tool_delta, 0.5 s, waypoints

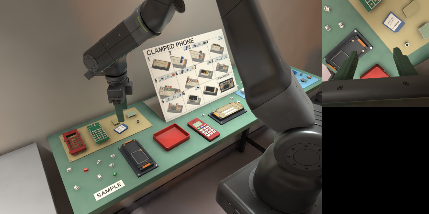R -149 466 628, 0 100 0, 2 0 100, 62. Base. Camera 594, -2 58 81, 100 4 0

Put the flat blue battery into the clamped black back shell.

R538557577500501578500 B500500500
